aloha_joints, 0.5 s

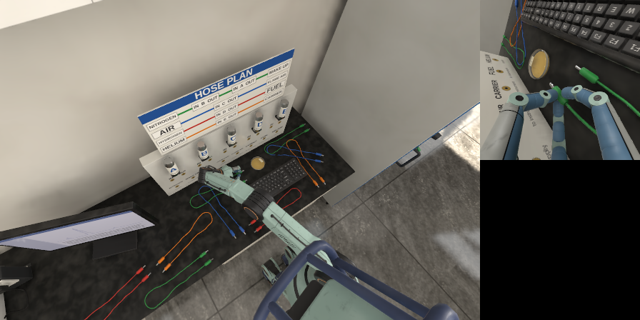R joints -18 66 50 -46 82 -52, 608 25 50, -4 -74 -68, 3 68 -74, 10, tips 0 -12 143, 13 4 144, -13 4 144. Torso joints 268. Base. Camera 166 309 1216, 39 -26 -89, -54 -84 1
[-0.311, 1.149, 0.873, -0.811, 1.428, -0.899, 0.07, 0.000, -0.012, 0.143, 0.013, 0.004, 0.144, -0.013, 0.004, 0.144, 0.268, 0.000, 0.000, 0.000]

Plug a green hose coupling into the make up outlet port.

[-0.395, 0.953, 1.054, -0.907, 1.448, -0.946, 0.00, 0.000, -0.008, 0.141, 0.001, 0.001, 0.138, -0.001, 0.001, 0.138, 0.268, 0.000, 0.000, 0.000]
